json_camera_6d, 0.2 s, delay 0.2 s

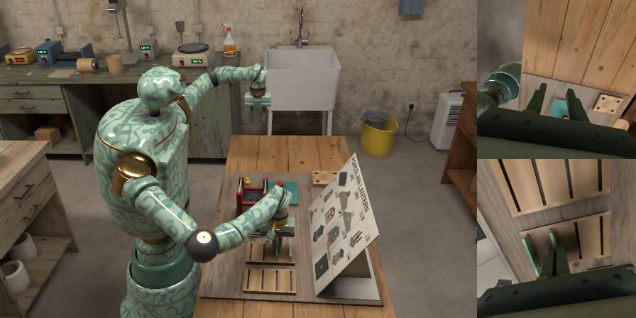R 131 303 1338, 4 85 53, -100 -2 10, 3. L 86 -172 1729, 4 84 54, 100 2 -10, 39. Base. Camera 1839, -4 -85 -53
{"right": {"position": [0.131, 0.303, 1.338], "rotation": [-0.091, 0.531, -0.843, -0.995, -0.016, 0.098], "gripper": 0.003}, "left": {"position": [0.086, -0.172, 1.729], "rotation": [0.091, -0.540, 0.837, 0.995, 0.018, -0.096], "gripper": 0.039}, "base": [0.000, 0.000, 0.000]}

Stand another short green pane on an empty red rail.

{"right": {"position": [0.129, 0.246, 1.303], "rotation": [-0.091, 0.531, -0.843, -0.995, -0.015, 0.098], "gripper": 0.000}, "left": {"position": [0.086, -0.173, 1.729], "rotation": [0.091, -0.540, 0.837, 0.995, 0.018, -0.096], "gripper": 0.039}, "base": [0.000, 0.000, 0.000]}
